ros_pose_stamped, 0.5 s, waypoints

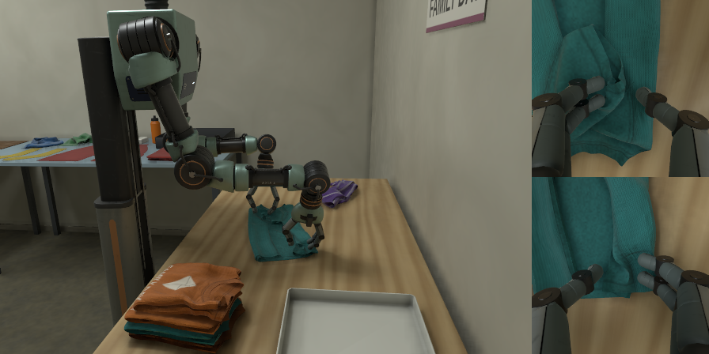R 441 -120 36, -15 32 -94, 99 5 -14, 39, tips 0 -29 146, 12 28 147, -12 28 146. L 328 151 39, -9 -30 -95, -100 2 9, 35, tips 0 27 146, 12 -25 147, -12 -25 147. Base. Camera 344 -1243 565, 0 96 -28, 100 -1 -3
right_pose: {position: {x: 0.4410, y: -0.1203, z: 0.0358}, orientation: {x: -0.686, y: -0.706, z: -0.065, w: 0.166}}
right_gripper: {position: 0.0390}
right_thumb: {thumb_x: 0.0000, thumb_y: -0.0286, thumb_z: 0.1456}
right_index: {index_x: 0.0115, index_y: 0.0275, index_z: 0.1467}
right_middle: {middle_x: -0.0115, middle_y: 0.0276, middle_z: 0.1464}
left_pose: {position: {x: 0.3277, y: 0.1513, z: 0.0393}, orientation: {x: 0.695, y: -0.702, z: 0.075, w: 0.139}}
left_gripper: {position: 0.0350}
left_thumb: {thumb_x: 0.0000, thumb_y: 0.0266, thumb_z: 0.1456}
left_index: {index_x: 0.0115, index_y: -0.0255, index_z: 0.1466}
left_middle: {middle_x: -0.0115, middle_y: -0.0255, middle_z: 0.1467}
base: {forward: 0.0000, left: 0.0000, turn_left: 0.000}

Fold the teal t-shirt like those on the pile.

right_pose: {position: {x: 0.3575, y: -0.1173, z: 0.0366}, orientation: {x: -0.685, y: -0.706, z: -0.064, w: 0.167}}
right_gripper: {position: 0.0400}
right_thumb: {thumb_x: 0.0000, thumb_y: -0.0280, thumb_z: 0.1456}
right_index: {index_x: 0.0115, index_y: 0.0281, index_z: 0.1466}
right_middle: {middle_x: -0.0115, middle_y: 0.0282, middle_z: 0.1463}
left_pose: {position: {x: 0.2715, y: 0.1456, z: 0.0413}, orientation: {x: 0.694, y: -0.702, z: 0.072, w: 0.140}}
left_gripper: {position: 0.0359}
left_thumb: {thumb_x: 0.0000, thumb_y: 0.0258, thumb_z: 0.1456}
left_index: {index_x: 0.0115, index_y: -0.0256, index_z: 0.1465}
left_middle: {middle_x: -0.0115, middle_y: -0.0256, middle_z: 0.1466}
base: {forward: 0.0001, left: 0.0000, turn_left: 0.000}
